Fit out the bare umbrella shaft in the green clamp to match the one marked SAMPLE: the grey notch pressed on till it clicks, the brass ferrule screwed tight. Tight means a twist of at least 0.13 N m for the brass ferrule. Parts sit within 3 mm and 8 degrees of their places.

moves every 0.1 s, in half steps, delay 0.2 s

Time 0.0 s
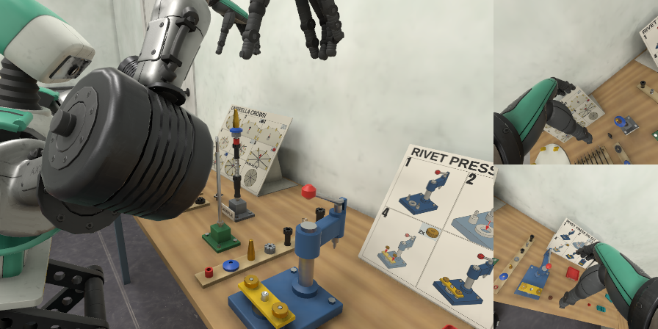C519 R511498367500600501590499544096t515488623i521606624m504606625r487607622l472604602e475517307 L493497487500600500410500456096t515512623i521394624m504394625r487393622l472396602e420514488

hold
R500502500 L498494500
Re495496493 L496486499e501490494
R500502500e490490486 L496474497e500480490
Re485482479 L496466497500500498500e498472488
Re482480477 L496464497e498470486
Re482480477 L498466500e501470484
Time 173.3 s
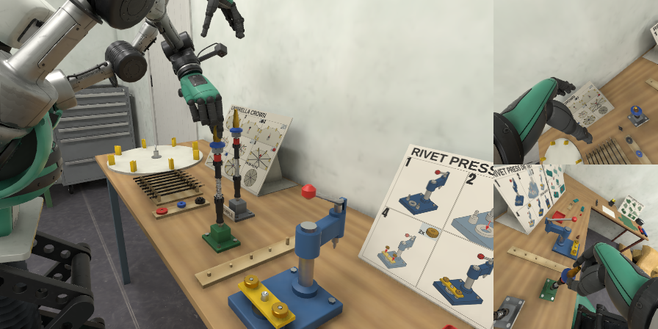C519 R479541436515598508547500412014t516527624i514569628m506544574r490540566l478539560e451475373 L481485502500600500410500456096t515512623i521394624m504394625r487393622l472396602e409503496

R500498498500464500500
R500500498500464500500t499500500
R500500498500462500500
R500500498500462500500e500498462
R500498498500464500500
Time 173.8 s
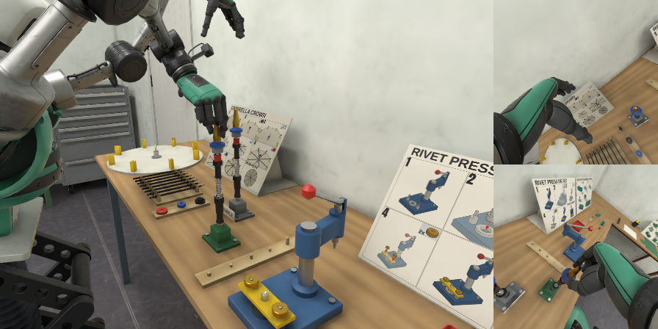C519 R479541436512598513574500432014t516527624i514569628m506544574r490540566l478539560e453475364 L481485501500600500410500456096t515512623i521394624m504394625r487393622l472396602e409503496

R500498498500464500500
R500500498502462502500
R502500498502462502500
R502500498500464500500
R500500498500464500500
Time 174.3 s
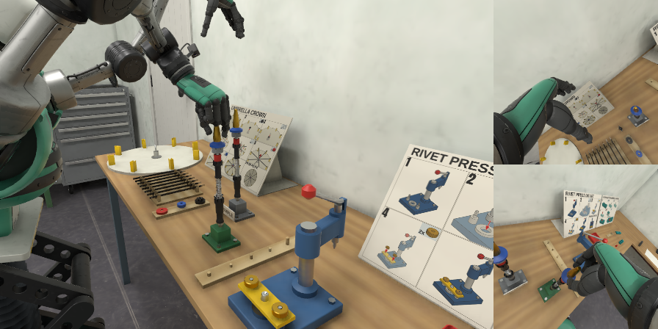C519 R479541435507598516592500462014t515527624i514569628m506544574r490540566l478539560e454476354 L481485502500600500410500456096t515512623i521394624m504394625r487393622l472396602e409503496

R500500500500462500500
R500500500500462500500e502514460
R500500498500464500500
R502500498502464500500
R502500500502462500500
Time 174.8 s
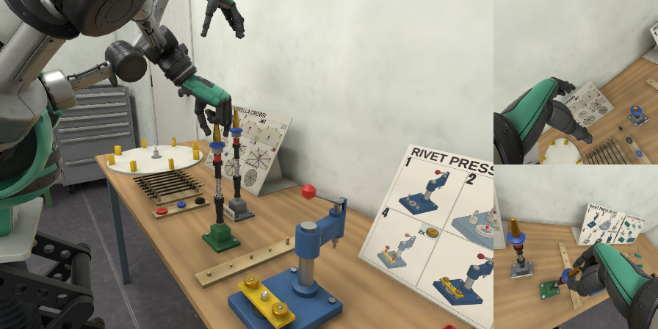C519 R479541435501598517600500495014t515527624i514569628m506544574r490540566l478539560e456480343 L481485501500600500410500456096t515512623i521394624m504394625r487393622l472396602e409503496

R502500500500462500500
R500498498500464500500
R500498500500464500500
R500500500500462502500
R502500500502462502500e502522474
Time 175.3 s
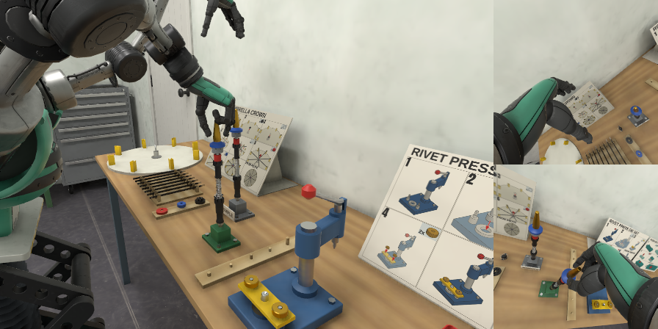C519 R480541435496598517596499528014t515527624i514569628m506544574r490540566l478539560e458486334 L481485501500600500410500456096t515512623i521394624m504394625r487393622l472396602e409503496

R502500500502464500500
R502500500500464500500
R500500500500462500500
R502498500502462500500
R502498500502462500500
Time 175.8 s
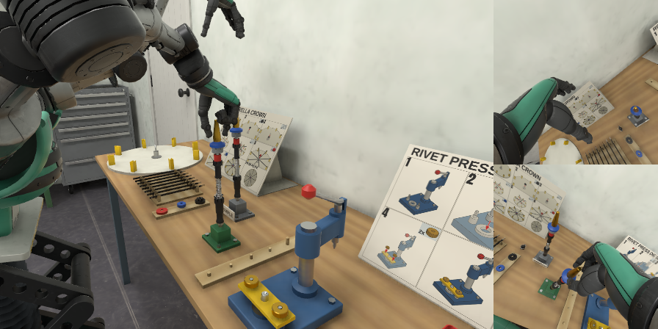C519 R480541435490599514581500559014t515527624i514569628m506544574r490540566l478539560e459492328 L481485501500600500410500456096t515512623i521394624m504394625r487393622l472396602e409503496

R500500500500462500500
R500500500500464500500
R500498500500472500500
hold
hold
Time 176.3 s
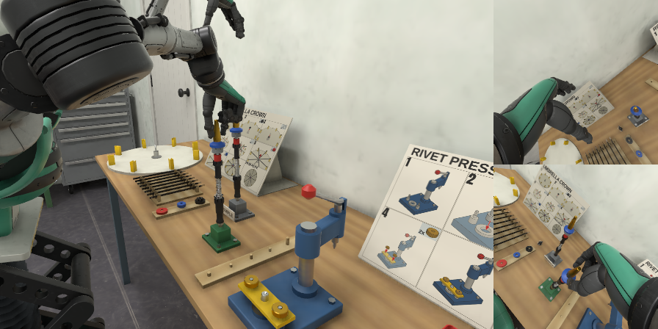C519 R480541435486599510556499583014t515527624i514569628m506544574r490540566l478539560e461498326 L481485501500600500410500456096t515512623i521394624m504394625r487393622l472396602e409503496

hold
hold
hold
R500500500
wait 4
R498500502
hold
hold
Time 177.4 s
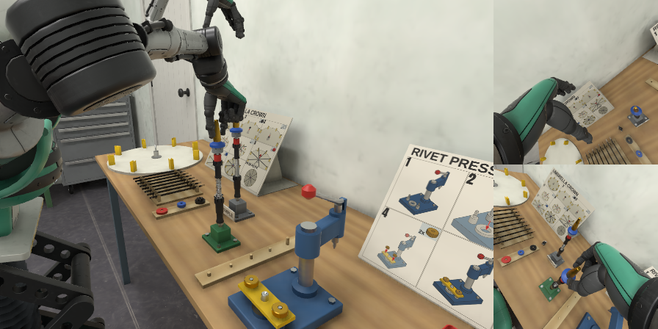C519 R480541435486599509552499586014t515527624i514569628m506544574r490540566l478539560e461499326 L481485501500600500410500456096t515512623i521394624m504394625r487393622l472396602e409503496

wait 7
Rt500501500i499490499
R498498498t500503501i500487499
R498498498500502500500i500488498e496492501
Rt500504500i499494498m501500500
Rt500506500
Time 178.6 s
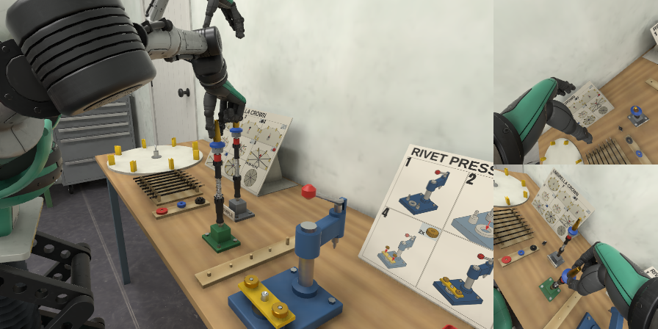C519 R480541435486599509552499586009t515528625i515561628m506544575r490540566l478539560e461499326 L481485502500600500410500456096t515512623i521394624m504394625r487393622l472396602e409503496

R498500498500502500500t500506500
Rt500506498i500488497m500500499
R498500498500504500500t502518493i503475491m500500497r500500498l501500498
R498500500500510500500t503529486i506463481r500500497
R498500500500518500500t504533484i501462478m500500497r500500497l501500497
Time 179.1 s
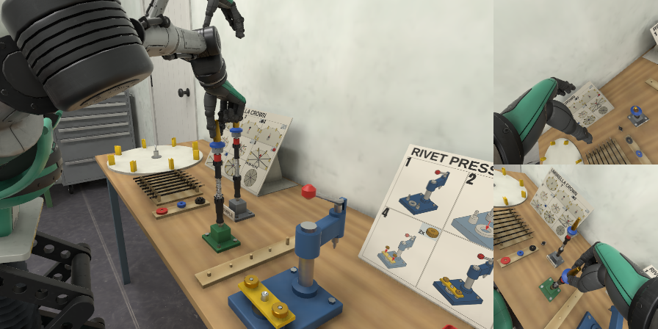C519 R480541435486599510553499585004t515533625i516560627m507544574r490540566l478539560e461498326 L481485501500600500410500456096t515512623i521394624m504394625r487393622l472396602e409503496

R504496499500526500500t505528487i496480488m500500497r500500497
R511496498500530498500t507528487i501477486m500500497r500500497l501500497
R511496498497532493500i502476485m500500497r500500497
R511496496495532491500t509529486i503475485m500500497r500500497l500500498
R511498494495532493500m500500498r500501497l500500498
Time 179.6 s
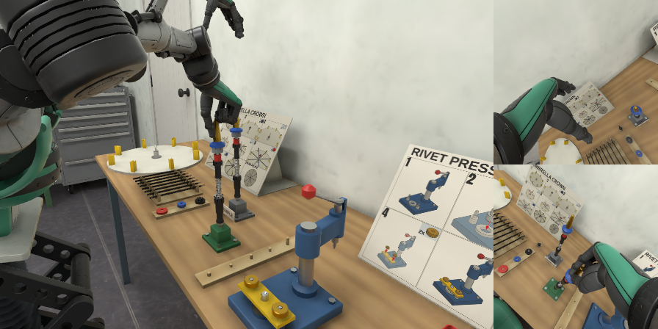C519 R478541435484598514569501573000t509537622i520544622m506546569r490540561l479539555e460496325 L481485502500600500410500456096t515512623i521394624m504394625r487393622l472396602e409503496

R511498492497532493500e492472513
R512498490499534494500m500499499r500501498l500501498e490472511
R510498487501534496500
R511498492502532498500t510530486i502490493m500499498r499501498l500501499
R514498498502530498500i501496497l500501499
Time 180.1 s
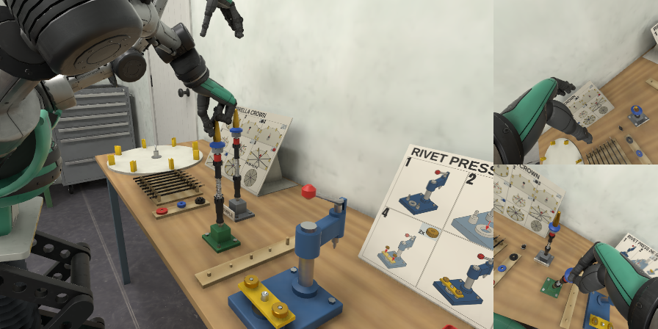C519 R478541435491599514586501551000t509540622i521527613m506547565r490541557l479540552e458490329 L481484502500600500410500456096t515512623i521394624m504394625r487393622l472396602e409503497

R514502500500520498500t508527488i501494496m501499498r500501499
R514502502r500502499l500501500
Rt509527487l500501500
Ri502491493
hold
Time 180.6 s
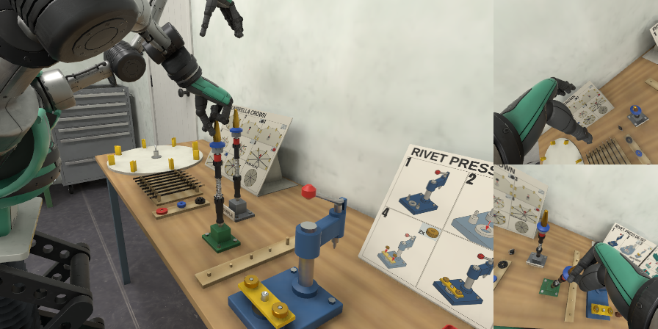C519 R478541434495598516593499536000t510543621i521528615m507546563r490543556l478541551e457487332 L481484501500600500410500456096t515512623i521394624m504394625r487393622l472396602e409503496

R514502502500510502500t509526487i502492493
R514502500500518500500t509526488i502492494
R514502500500522500500
R514502500500524500500
R514502500500524500500
R514502500500522500500e495484519
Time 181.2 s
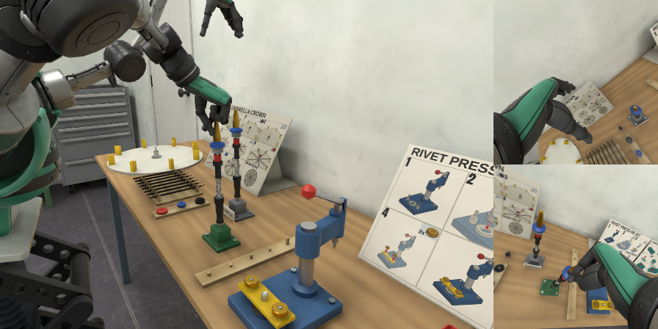C519 R478540434496598517596499527000t510544621i521528615m507546563r490543556l478542551e457485334 L480484501500600500410500456096t515512623i521394624m504394625r487393622l472396602e409503496

R514502500500516502500t509525488e496488513
hold
hold
R514502500502500500500
Ri502493494
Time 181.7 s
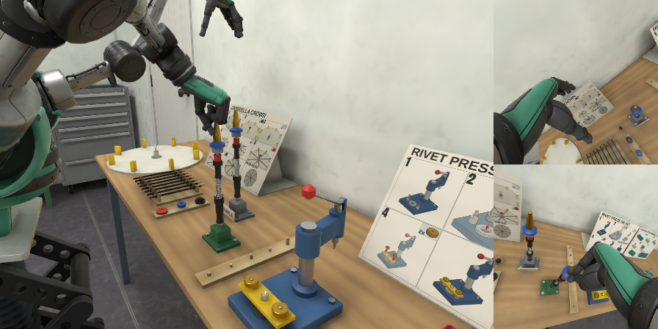C519 R478540434498599517599500512000t509544621i521528615m507546563r490543556l478542551e456482338 L480484502500600500410500456096t515512623i521394624m504394625r487393622l472396602e409503496

hold
R514502500500502500500i501494495
R514502500500510500500t509524489i501495497
R514502502500516500500
R514502502500520502500
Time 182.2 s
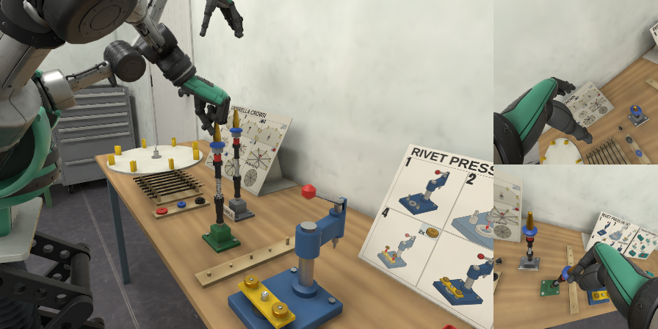C519 R478540434498598518599499513000t509544621i522526613m507546563r490543556l478542551e456482338 L481484501500600500410500456096t515512623i521394624m504394625r487393622l472396602e409503496

R513502504500520502500i502491493
R513502504500520500500
R514502502502520500500i502492494
R514502502
hold
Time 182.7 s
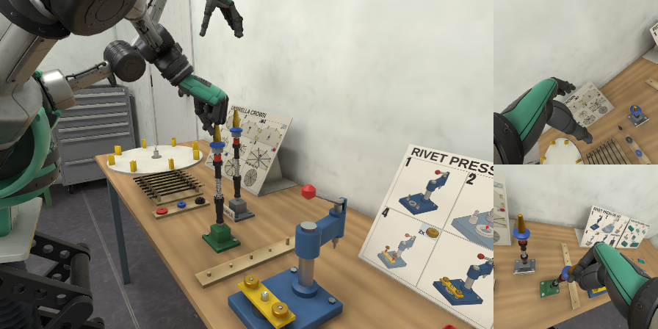C519 R478540435501598517600499499000t509545621i521528615m507546563r490543556l478542551e455480343 L480484501500600500410500456096t515512623i521394624m504394625r487393622l472396602e409503496

R514502502500502502500
hold
hold
R513502504500508500500
R513502504500514500500
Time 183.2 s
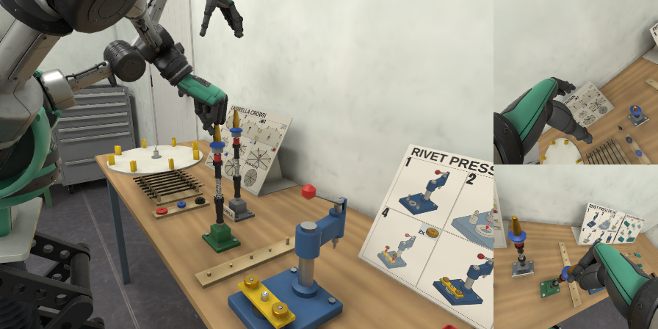C519 R478540435502598518600500492000t508546621i521528614m507546563r490543556l478542551e455479344 L481484501500600500410500456096t515512623i521394624m504394625r487393622l472396602e409503496

R513502504500516500500
R513502504500516502500
R513502504500516502500
R515502505500516500500
R515502505500512500500
